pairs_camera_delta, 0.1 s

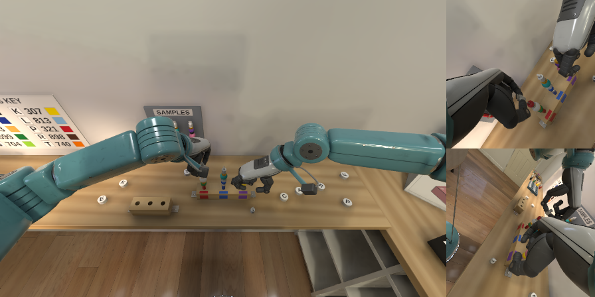R 80 124 510, 0 71 71, -99 -12 12, 14, tips 17 26 106, 17 68 107, 6 43 74. L -64 58 512, 0 70 71, -35 66 -66, 2, tips 18 -34 106, 19 -57 108, 6 -45 63. Base. Head 0 45. Camera 548, 0 -71 -71

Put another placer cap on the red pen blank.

R: position x=+4 y=+9 z=+5 rotation rx=+0.0 ry=-6.7 rz=-6.7 thumb thumb_x=+0 thumb_y=+0 thumb_z=+0 index index_x=+0 index_y=+0 index_z=+0 middle middle_x=-1 middle_y=+0 middle_z=+0 | L: position x=+0 y=+0 z=+0 rotation rx=+0.0 ry=+0.1 rz=+0.0 grip=-2 thumb thumb_x=+0 thumb_y=-5 thumb_z=-2 index index_x=+1 index_y=+6 index_z=-3 middle middle_x=+0 middle_y=+0 middle_z=+0 | base forward=+0 left=+0 turn_left=+0.0
